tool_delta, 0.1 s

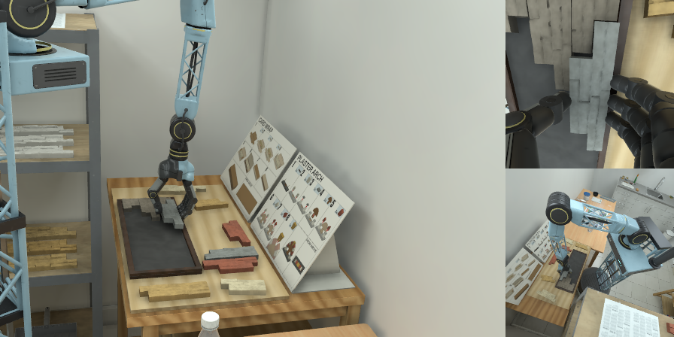R -207 804 1776, -10 99 -4, 95 11 28, 49, tips 0 -38 175, 30 35 178, 0 35 178, -30 35 178. Camera 870, 3 34 94, 100 -8 0

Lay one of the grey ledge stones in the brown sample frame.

R502501508500500500485t500520495i500489498m500490498r500490498
